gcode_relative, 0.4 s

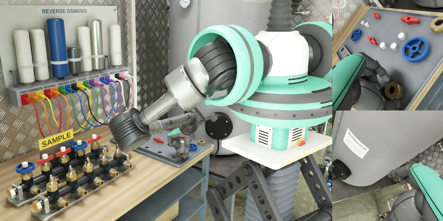R 264 -355 486, -1 0 -100, 88 -48 -1, 96, tips 15 -12 123, 21 106 124, 4 106 125, -13 107 122, -28 104 102. L 379 33 26, 0 1 -100, -99 11 0, 21, tips 15 -21 124, 15 -71 125, 6 -43 74, -10 -40 66, -22 -39 59. Base. Camera -505 753 597, 77 -56 -32, -58 -81 1

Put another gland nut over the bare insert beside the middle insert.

T2 G91 G1 X-0.5 Y-0.2 Z-6.4 A0.0 B0.0 C0.0 S24.8
T2 M100 (thumb) -0.4 1.8 0.2
T2 M100 (index) 0.3 -3.1 0.1
T2 M100 (middle) 1.1 0.1 -0.2
